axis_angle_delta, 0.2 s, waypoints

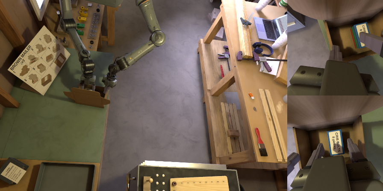R 599 39 959, 48 4 -88, 7 -100 0, 67. L 576 163 957, 50 -20 -84, -37 -93 0, 0. Base. Camera 1180 365 2238, -45 6 -89, -17 97 15

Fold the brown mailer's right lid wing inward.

right position: 0.2 -3.1 1.9; rotation: 0.09 -0.42 0.90 7.8; gripper: 2.8
left position: -0.2 0.0 -1.2; rotation: -0.37 -0.87 0.32 0.1; gripper: 0.0
